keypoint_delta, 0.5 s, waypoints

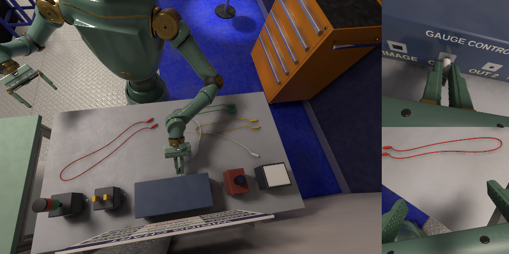R -609 668 415, 63 57 -53, -64 0 -77, 110. L -14 787 124, 10 58 -81, -99 -1 -14, 10. Base. Camera 840, 4 92 39, 100 -4 0

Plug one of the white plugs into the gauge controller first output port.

R500500499 L502500490511499499490499497 B500500500
